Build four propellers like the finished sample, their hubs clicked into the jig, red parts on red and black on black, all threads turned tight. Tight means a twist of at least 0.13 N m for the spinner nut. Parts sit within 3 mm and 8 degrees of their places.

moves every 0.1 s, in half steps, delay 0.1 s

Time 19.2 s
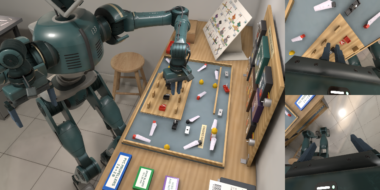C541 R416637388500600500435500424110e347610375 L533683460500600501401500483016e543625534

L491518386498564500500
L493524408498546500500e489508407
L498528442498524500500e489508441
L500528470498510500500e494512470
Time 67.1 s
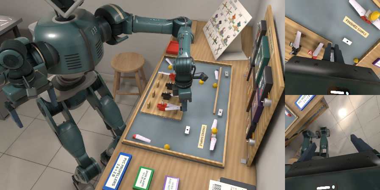C541 R416637388500600501435500424110e347610375 L539685445509600498496498400011e543629518

L438488627503534512500
L441494619503532512500
L453508596503524508500
L469524565502514506500
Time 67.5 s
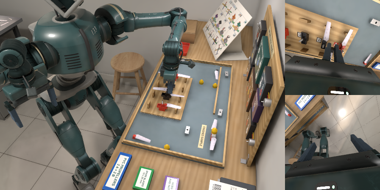C541 R416637388500600500435500424110e347610375 L527683470502600498473498404011e541629543

L483536535e488502531
L493540515
L498530504
L500516500
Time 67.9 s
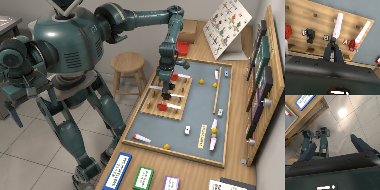C541 R416637389500600500435500424110e347609375 L524690477500600499469499405011e538629551

hold
hold
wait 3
L498500498
hold
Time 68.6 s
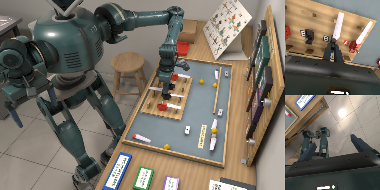C541 R416637388500600500435500424110e347609375 L524691476500600499469499405011e538630551

hold
hold
L502504500
L502510498
L502514498
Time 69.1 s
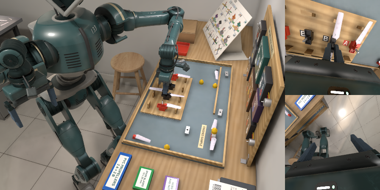C541 R416637388500600500435500424110e347609375 L524692476500600499469499405011e538630551

L502514500
L500510502
L498504502
L498502500500498500500
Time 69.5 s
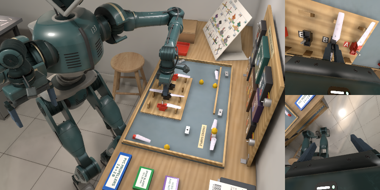C541 R416637388500600500435500424110e347609375 L524694476500600499469499405011e538631551

L498502496
L500500496
L502502496
L504502498
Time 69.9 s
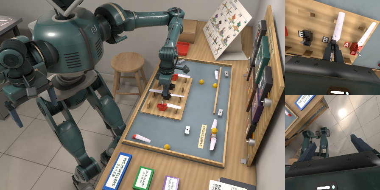C541 R416637389500600500435500424110e347609375 L524695476500600500470499405011e538631550

L502504500
hold
L502502500
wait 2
L502502500500500500510
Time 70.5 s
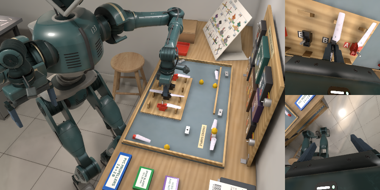C541 R416637388500600500435500424110e347609375 L524695476500600499470499405011e538631551

L502502500500500500509
hold
hold
L500492502
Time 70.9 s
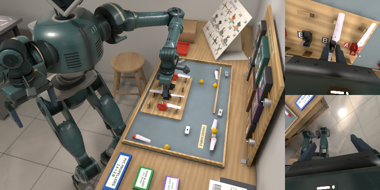C541 R416637388500600500435500424110e347609375 L524695476500600499470499405020e538631551

L500474502
L493454490
L484444473500500502500
L466450446500500504500
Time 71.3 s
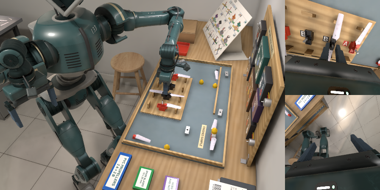C541 R416637388500600500435500424110e347609375 L524691476500600499470499405020e538630550

L446466418502500506500e526492394
L432484397505500508506e524498368
L427498391505500510500e509508357
L425506391503498510500e496514364
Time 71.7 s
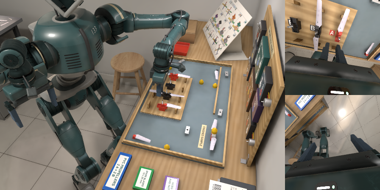C541 R416638388500600500435500424110e347610375 L514682460496600500470499405026e543629531

L426510393503498510500e484512371
L427516391503500510500e472514374
L429520391503500510500
L434524401503500510500
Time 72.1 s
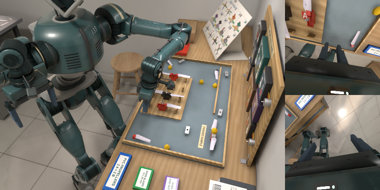C541 R416637388500600500435500424110e347610375 L498684437489599504471500404026e540631502

L443530416501500508500
L459534441
L479536467498498502500
L493528487
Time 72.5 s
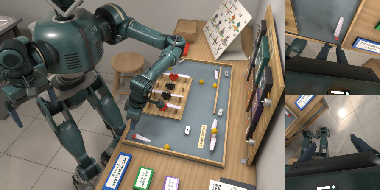C541 R416637388500600500435500424110e347610375 L486690420483598506471501404026e531636484

hold
hold
hold
hold
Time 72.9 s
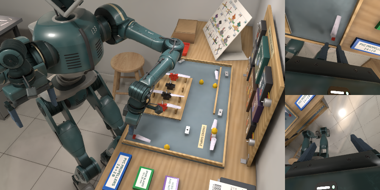C541 R416637388500600500435500424110e347610375 L485693418483598505472500404026e530638482

L500520500500502500500
L498538502498502500500
L498546502
L500538500
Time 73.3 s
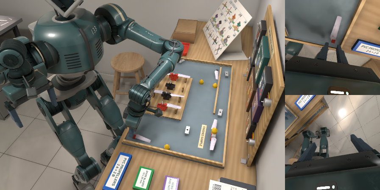C541 R416637388500600500435500424110e347610375 L485698419483598504471499404026e530640483

L500524500
L500508500
Le502494500
L500500500500500500474
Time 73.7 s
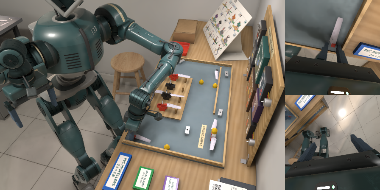C541 R416637388500600500435500424110e347610375 L485702419483598504471499404026e529643483

L500500500
hold
hold
hold
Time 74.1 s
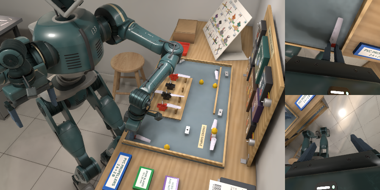C541 R416637388500600500435500424110e347610375 L485702419483598504471499404012e529642483

hold
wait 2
L502480502500506500500
L504462506500518500500
L511448515498548498500
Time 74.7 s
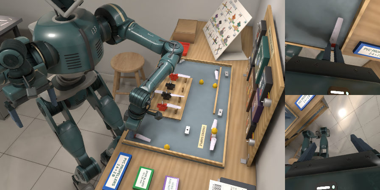C541 R416637388500600500435500424110e347610375 L485701419483598504469499405011e529641483

L520448525498578496500
L529452532498596496500e513460509
L533462540498604496500e515464517
L537470543496608498500e518470525
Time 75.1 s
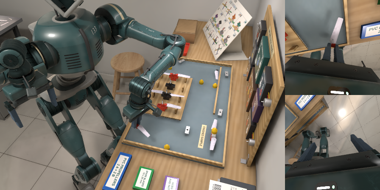C541 R416637388500600500435500424110e347610375 L490690424490599510422499437011e532634484

L537474543496608498500
L539478543494608498500
L539480543494608500500
L540484545494608502500
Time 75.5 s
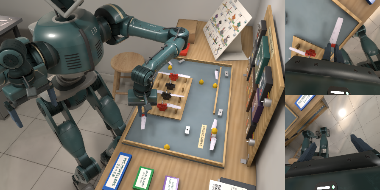C541 R416637388500600500435500424110e347610375 L498684433500600510401499511011e536629491

L538486545494606502500e523482562
L538488545496606504500
L538488545496608504500
L538490545496608506500
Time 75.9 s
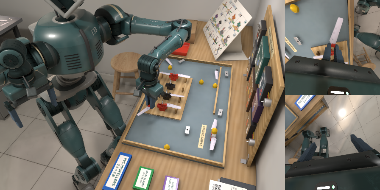C541 R416637388500600500435500424110e347610375 L505682442504600505429500570011e541626504

L536492545498608506500
L536496545500602506500e507492570
L533502544500592506500
L527514536500566504500
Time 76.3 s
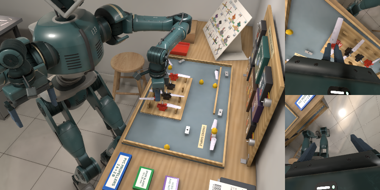C541 R416637388500600500435500424110e347610375 L514680452502600500505500600011e543626520

L520528529500542502500
L513536517
L506534506500506500500
L500522500
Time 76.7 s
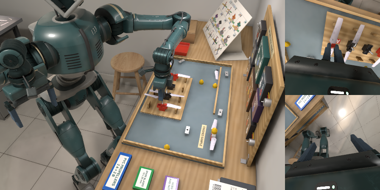C541 R416637388500600500435500424110e347610375 L517685457500600500531500595011e543628528

hold
hold
L500500500
L500502500
L500510500
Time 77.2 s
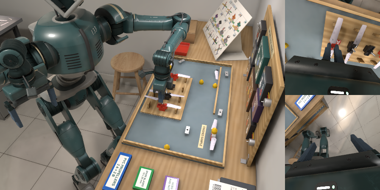C541 R416637388500600500435500424110e347610375 L517688457501600500531500595011e543629528

L500518502500498500500
L498524500
L500524500500498500500
L500520500
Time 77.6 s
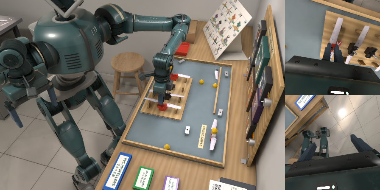C541 R416637388500600500435500424110e347610375 L517691457500600500530500595011e543630528

L500516500
L500508502
L498504502
hold
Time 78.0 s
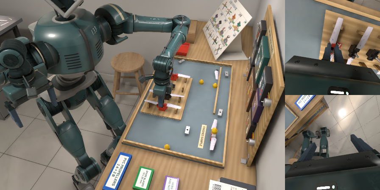C541 R416637388500600500435500424110e347610375 L517694458500600500530500595011e543632528

L498502498
L500500496
L502502496
L504502500
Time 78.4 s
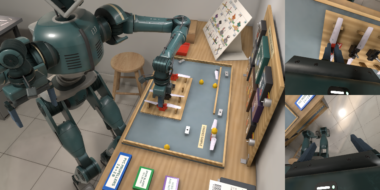C541 R416637388500600500435500424110e347610375 L517694457500600501530499595011e543632528

L504504502
hold
L502502502
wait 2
L502502502500500500510
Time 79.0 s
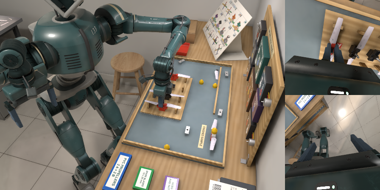C541 R416637388500600500435500424110e347610375 L517695457500600500530500595011e543632528

L502502502500500500509
hold
hold
L500492498
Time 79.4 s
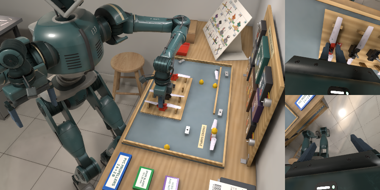C541 R416637388500600500435500424110e347610375 L518695458500600500530500595020e543632529

L500474500
L500456504
L503446514500496498500
L507452542500484498500
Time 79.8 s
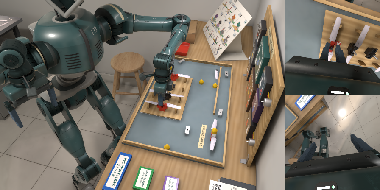C541 R416637388500600500435500424110e347610375 L518690458500600500530500595020e543631529

L512468579500462498500e489476589
L516484609500440496507
L519494623500424494500
L520504629502416494500
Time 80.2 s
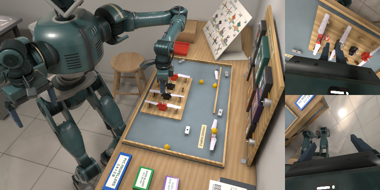C541 R416637388500600500435500424110e347610375 L520683472502600499505500600020e540626545

L520508631504414494500
L522508629506414494500
L526508628506412494500
L524510629506412494500
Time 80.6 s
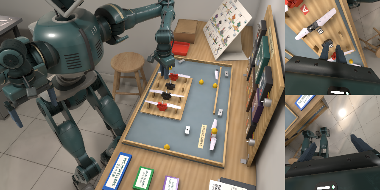C541 R416637388500600501435500424110e347610375 L524684496505600502453500588022e526625573

L516508631506414496500
L512508631508414497500e389490571
L514510631508414497500e392494554
L516512629508414499500e399492544
